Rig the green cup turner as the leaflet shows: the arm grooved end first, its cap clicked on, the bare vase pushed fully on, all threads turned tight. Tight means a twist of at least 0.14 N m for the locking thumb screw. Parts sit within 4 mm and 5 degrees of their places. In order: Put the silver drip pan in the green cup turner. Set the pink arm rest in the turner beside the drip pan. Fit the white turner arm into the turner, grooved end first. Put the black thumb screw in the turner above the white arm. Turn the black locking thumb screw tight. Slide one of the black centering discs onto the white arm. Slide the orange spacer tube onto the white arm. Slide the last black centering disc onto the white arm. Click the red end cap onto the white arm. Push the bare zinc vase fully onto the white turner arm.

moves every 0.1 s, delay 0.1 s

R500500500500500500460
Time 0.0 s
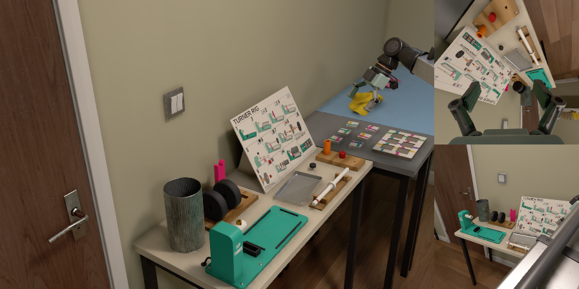C527 R622659633447585495531514406096e664617615

R497504499503496499460
R492511498508489499460
R485520495515479497500
R479529493521471496460
R475534491525464495472
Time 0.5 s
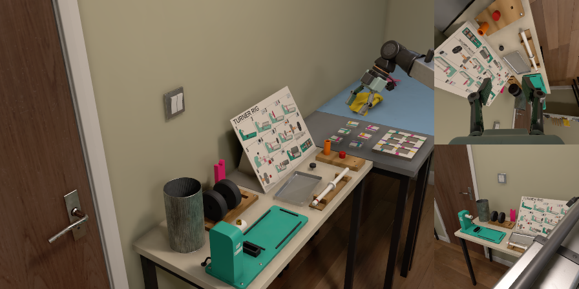C527 R618664632450586497547525415045e659621613

R472537490526461495500
R471538491527459494500
R471538491527458493500
R471538491527458493500
R472537490526457493500
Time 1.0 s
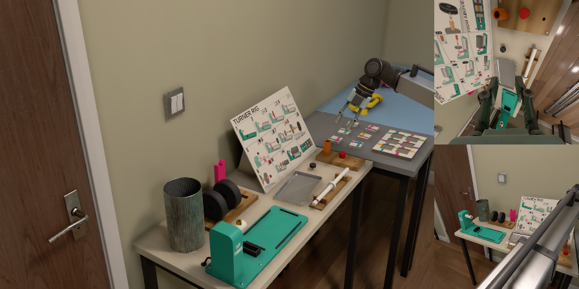C527 R608678629456590503582541460033e649630608

R472537490525457492500
R473537491525457491500
R472537491524457491500
R473537491524457491500
R473536491523456490500
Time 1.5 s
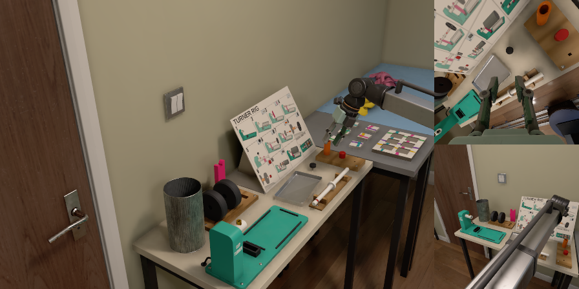C527 R596694624463592511589532533033e633644599

R473536491523456489500
R473537492521458489500
R473539494520462490500
R477537496515470492500
R483531500510481495500
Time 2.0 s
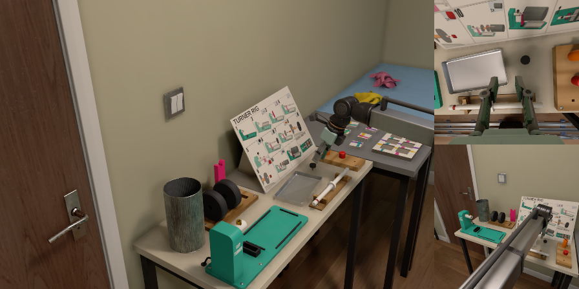C527 R585709622468593519559504581033e621657593

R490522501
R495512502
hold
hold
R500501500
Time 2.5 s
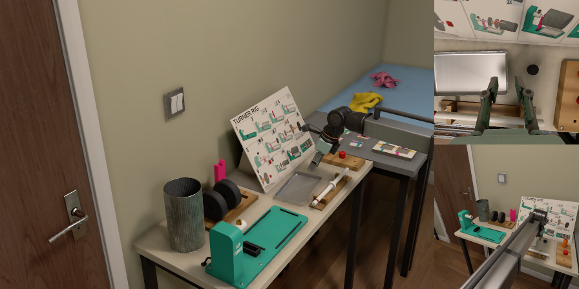C527 R583715622468593520552500585033e618662593

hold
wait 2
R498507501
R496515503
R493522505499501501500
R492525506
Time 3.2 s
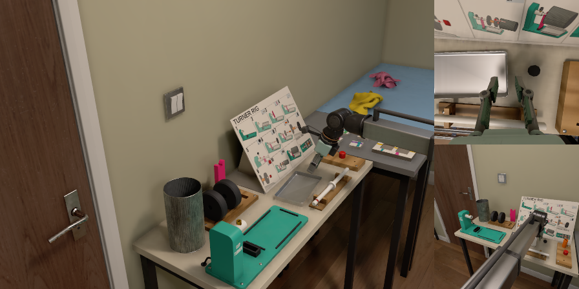C527 R582717622468593520552500585033e618663593

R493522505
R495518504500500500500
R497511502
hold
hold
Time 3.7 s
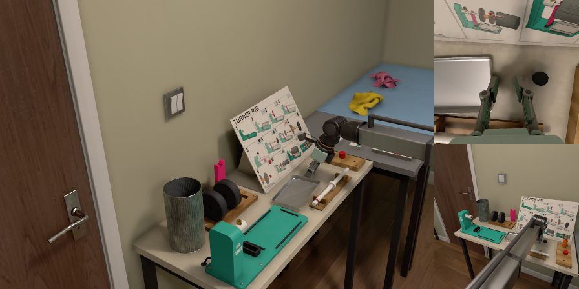C527 R580725624468593519553500585033e616671596

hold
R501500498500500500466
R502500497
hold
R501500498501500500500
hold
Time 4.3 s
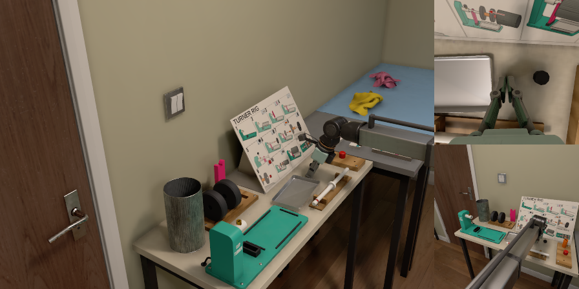C527 R580725623468593519553500585000e616671595

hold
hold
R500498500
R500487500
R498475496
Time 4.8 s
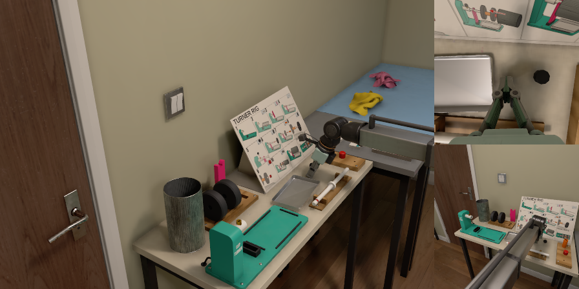C527 R580724623468593520553500585000e616670594

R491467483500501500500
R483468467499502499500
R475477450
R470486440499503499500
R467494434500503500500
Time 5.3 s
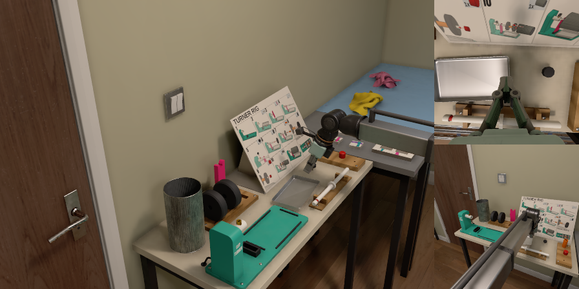C527 R574713610469593520555500584000e610661583

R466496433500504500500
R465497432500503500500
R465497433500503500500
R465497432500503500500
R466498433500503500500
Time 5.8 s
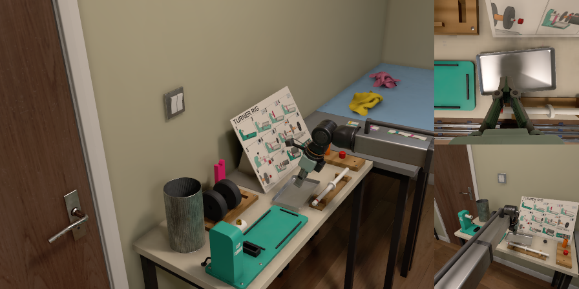C527 R560712583470593522558499581000e598660558

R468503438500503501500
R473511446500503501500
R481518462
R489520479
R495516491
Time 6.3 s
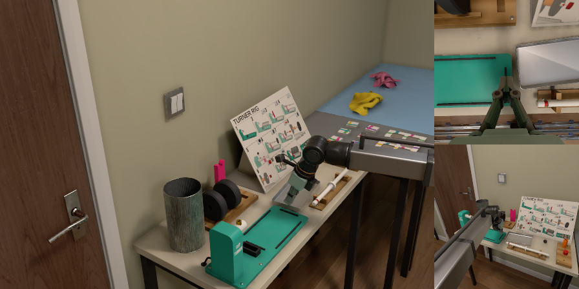C527 R550716564470593523561500579000e589663540

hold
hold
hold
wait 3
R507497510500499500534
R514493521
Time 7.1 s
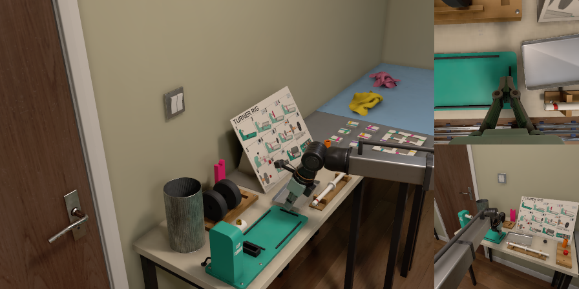C527 R550718563470593523561500579000e589665540

R523488536500498499500
R530485546500497499500
R534485553499497499500
R537486557499497500500
R538488559500497500500
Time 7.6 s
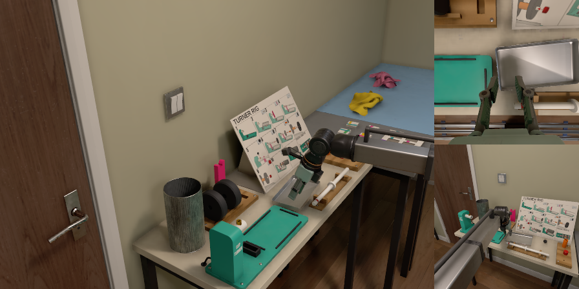C527 R561713581470593521558500581034e599660556

R539489560500496500500
R539491561501496500500
R538493560500496500500
R534500557
R528506551500498500500
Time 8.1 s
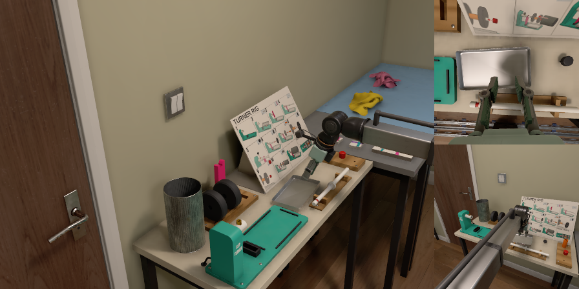C527 R576710605469593520554500584034e613657577

R517513537
R507516523501499500500
R500513511
hold
hold
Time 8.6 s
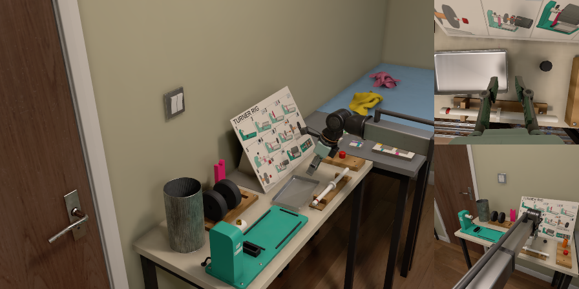C527 R580715615469593520553500585034e616662587

hold
hold
R498507501
R495515502500500501500
R492523504
R491527505
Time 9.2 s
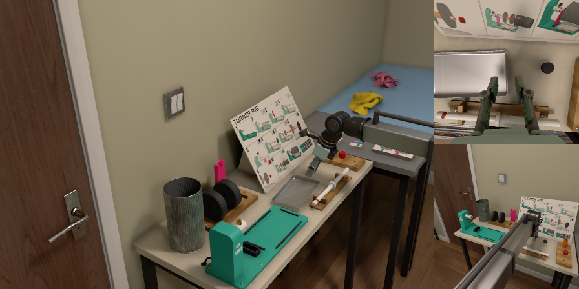C527 R578718615468593520553500585034e615665587

R492523505
R494518504
R496511502
R498505501
hold
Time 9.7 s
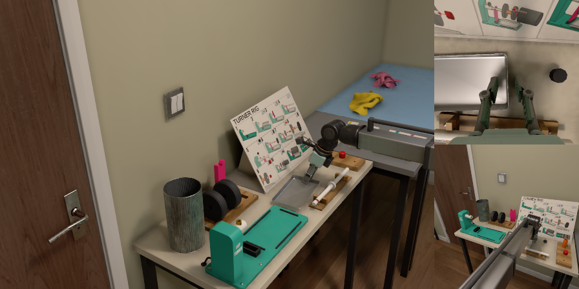C527 R576725617468593520553500585034e613671589

hold
R499503501500500500466
R498503502
R498503502500500499500
hold
hold
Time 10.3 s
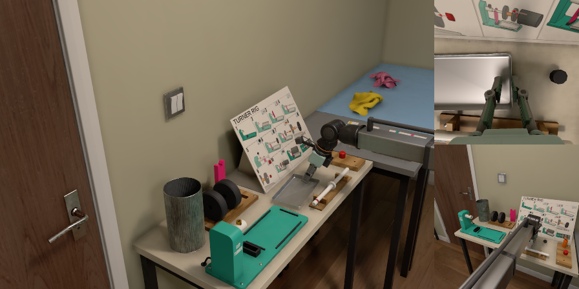C527 R576725617468593520553500585002e612671589

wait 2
R499501500
R499491499
R498480497
R493469486
R487466473500501500500
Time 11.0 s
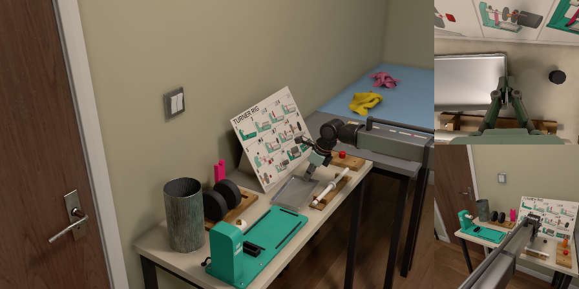C527 R575722617469593520553500585002e612667588

R479474457500502500500
R474483447499503500500
R472492440499503500500
R470496438499503500500
R470497437500503500500
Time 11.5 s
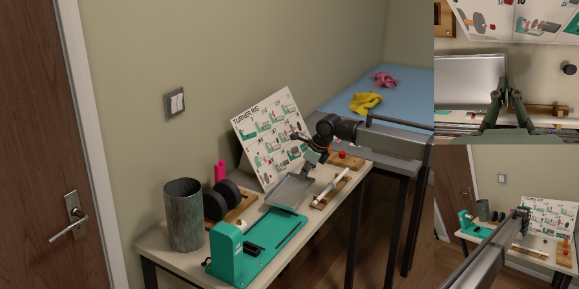C527 R567713599470593520555500583002e603661570

R469496437500504500500
R469496437
R470497438499503501500
R473504444499503501500
R478512453
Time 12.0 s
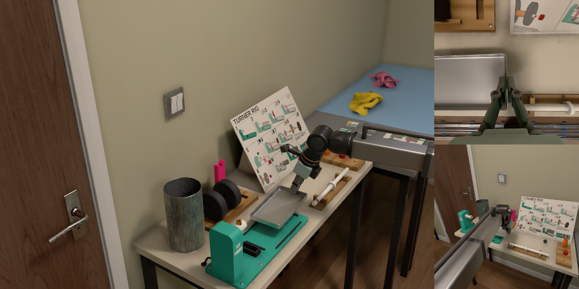C527 R555712574471593522559500581002e593660547

R485518469500502501500
R492520483
R497515493
hold
hold
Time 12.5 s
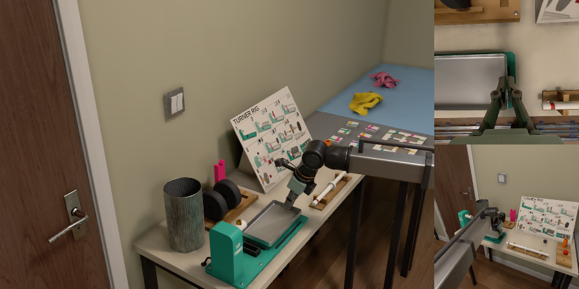C527 R550718563470593523561500579002e590665540

hold
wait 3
R499501500500500502500
R499503500500500504500
R498504499500500507500
R499505499500499507500
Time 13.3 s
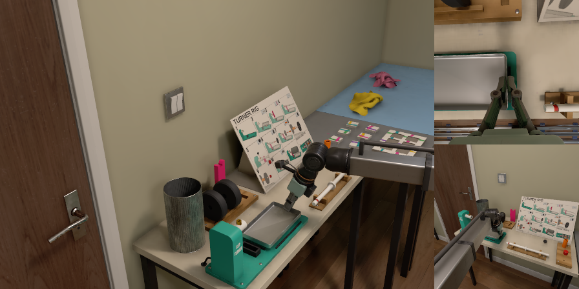C527 R550719563467592523561502579002e591667540

R500506500
R502507500
R503506500
R503504500499500499500
R502502500499500498500
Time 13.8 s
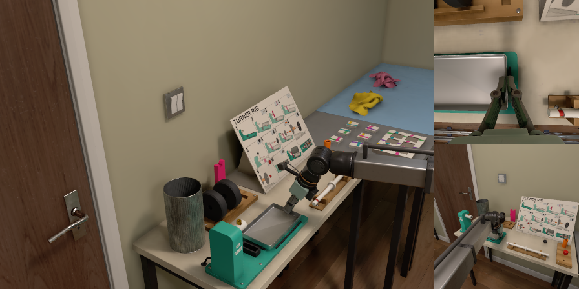C527 R550721563463590522560505580002e593669540

R501502501499500497500
R500502500
R500503500499500497500
R499503500499500497500
R499503500499500497500
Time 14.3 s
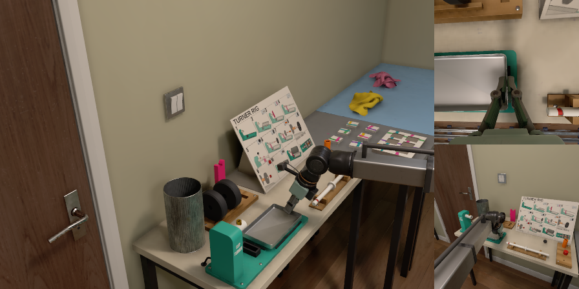C527 R550722563466591522560504580002e592669540

hold
hold
hold
R500500500500500500500
hold
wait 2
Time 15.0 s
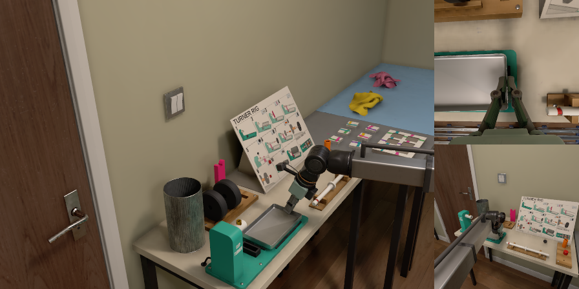C527 R550722563467592522560503580002e592668540

R499501500500500500520
hold
hold
hold
R500501500
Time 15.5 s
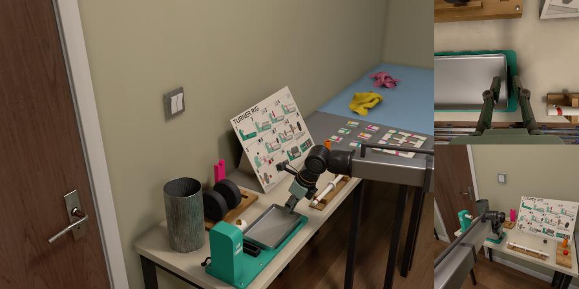C527 R550722563467592522560503580025e592668540

hold
hold
R500501500500500500474
hold
hold
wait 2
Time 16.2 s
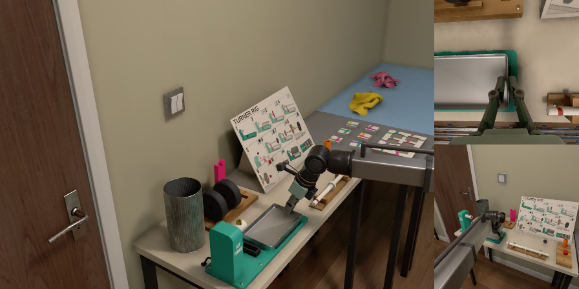C527 R550722563467592522560503580002e592668540

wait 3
R500501500
R501503499499500499500
R501504499499500498500
R501505499499500497500
R500505499498500497500
R500505500498500496500
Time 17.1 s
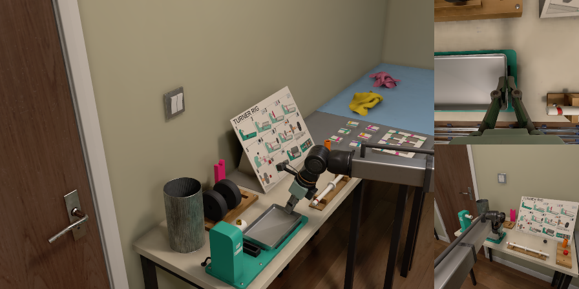C527 R550722563467592522561503580002e591668540

R500506500
R500506500498500496500
R499506500498500497500
hold
hold
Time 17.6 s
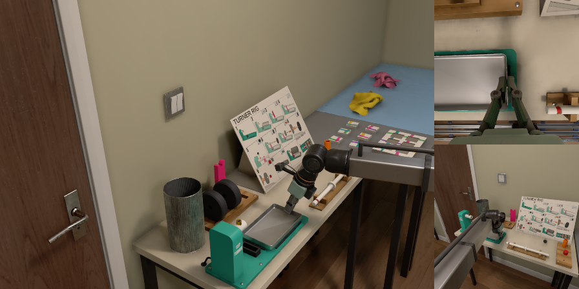C527 R550722563470593520561502579002e589668541

R499501500500500500500
hold
hold
hold
R500500500
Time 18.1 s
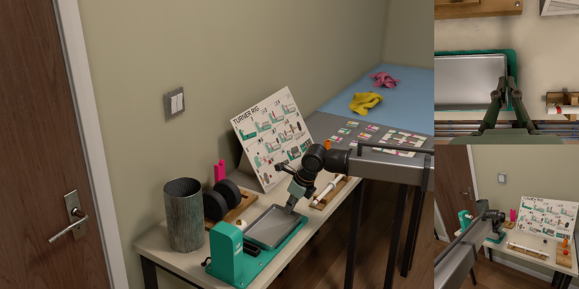C527 R550722563471593520561502579002e589668541

hold
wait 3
R500500500500500500510
R500500500500500500507
hold
hold
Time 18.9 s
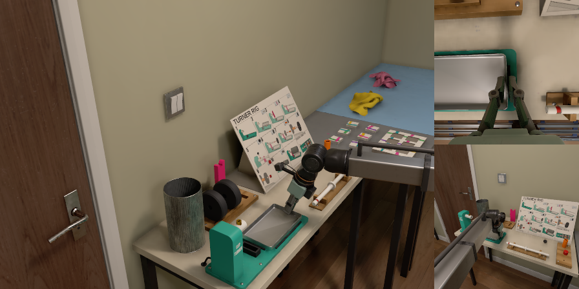C527 R550722563471593520561502579013e590668541

hold
hold
R500501500500500500487
hold
hold
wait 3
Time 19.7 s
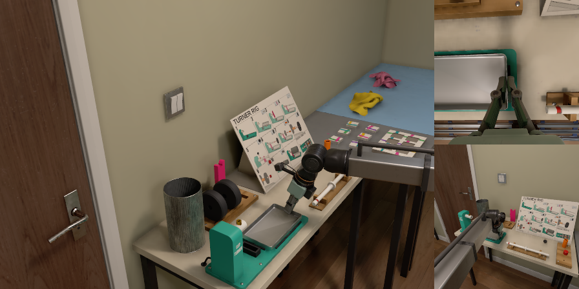C527 R550722563471593520561502579002e590668541

R500502500
R501505499499500499500
R502507499498500498500
R502507499498500497500
R501508499498500496500
R500508499498500496500
R500509500498500496500
R500509500497500496500
